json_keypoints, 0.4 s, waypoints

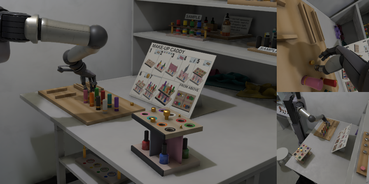R 495 -152 822, -2 -21 -98, 100 -7 0, 24, tips 12 21 104, 20 57 105, 5 57 105, -9 34 55. Base. Camera -838 -1145 1327, 84 46 -30, 48 -88 2
{"arm": {"points": [497.2, -126.9, 938.9, 473.4, -150.3, 821.6, 516.9, -153.5, 821.5], "thumb": [12.5, 21.2, 104.4], "index": [19.9, 57.4, 105.5], "middle": [5.0, 57.3, 104.9], "ring": [-8.8, 33.6, 55.1]}, "base": [0.0, 0.0, 0.000]}

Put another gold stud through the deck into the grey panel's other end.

{"arm": {"points": [497.5, -126.7, 930.3, 474.0, -149.7, 812.8, 517.7, -152.7, 812.8], "thumb": [12.6, 21.0, 104.4], "index": [19.8, 57.1, 105.4], "middle": [4.9, 57.1, 104.9], "ring": [-8.8, 33.6, 54.7]}, "base": [0.0, -0.1, 0.000]}
